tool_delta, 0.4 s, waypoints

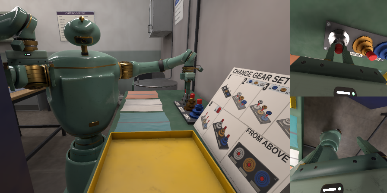R -401 102 556, 0 100 0, -81 0 -58, 110. L 258 227 954, 0 100 0, 4 0 -100, 24. Base. Camera 322, 0 26 97, 100 1 0

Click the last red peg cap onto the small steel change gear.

R500500500 L499500495500500500498 B500500500
